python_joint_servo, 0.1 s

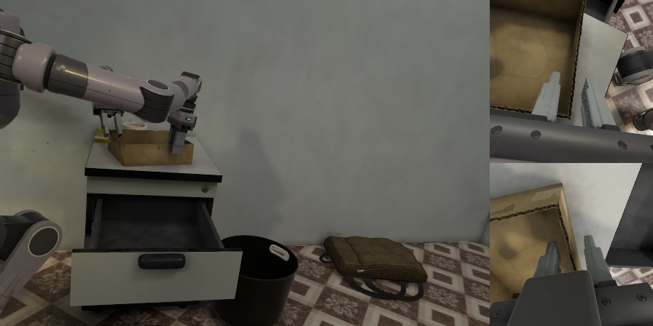R joints 73 45 -67 72 -99 101 -126, 513 -337 597, -11 7 -99, -49 -87 -1, 34. L joints 75 -4 -77 53 108 -75 112, 449 -138 609, -32 -58 -75, -88 48 1, 30. Torso joints 55. Camera -442 -1062 919, 86 43 -27, 48 -87 15
right.servo_j([1.269, 0.787, -1.162, 1.259, -1.726, 1.755, -2.206])
right.gripper.move(0.034)
left.servo_j([1.306, -0.077, -1.338, 0.923, 1.879, -1.301, 1.951])
left.gripper.move(0.030)
torso.move(0.055)

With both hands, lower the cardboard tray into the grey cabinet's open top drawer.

right.servo_j([1.264, 0.787, -1.163, 1.261, -1.725, 1.751, -2.206])
left.servo_j([1.300, -0.078, -1.341, 0.926, 1.875, -1.296, 1.953])
